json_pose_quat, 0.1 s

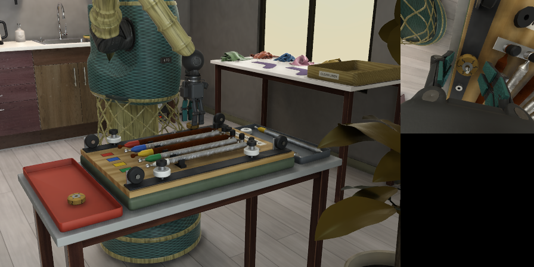R 561 -125 109, -1 -1 -100, 99 -11 -1, 64. Base. Camera 1876 -1135 556, -75 60 -29, 62 78 -1
{"arm": {"position": [0.561, -0.125, 0.109], "rotation": [0.000, -0.745, -0.667, 0.008], "gripper": 0.064}, "base": [0.000, 0.000, 0.000]}

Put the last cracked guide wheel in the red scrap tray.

{"arm": {"position": [0.561, -0.126, 0.096], "rotation": [0.000, -0.745, -0.667, 0.005]}}
